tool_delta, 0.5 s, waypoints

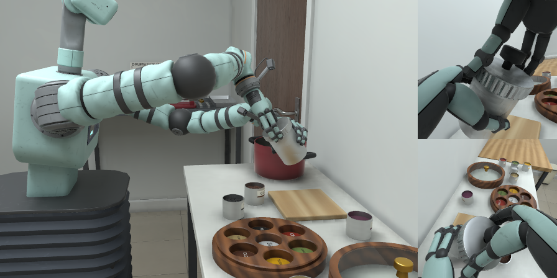R 174 219 1016, 57 80 18, -7 27 -96, 80, tips 13 -9 103, 18 83 105, 4 85 105. L 202 266 1020, -5 63 -77, -76 48 43, 61, tips 13 -3 104, 17 -76 105, 3 -77 105. Base. Camera 411, 0 24 97, 100 0 0

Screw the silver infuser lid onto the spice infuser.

R500501501500500500482t500526504i499483502m500491500 L500500499500500500485t503463493i500525498m500514499 B500500500
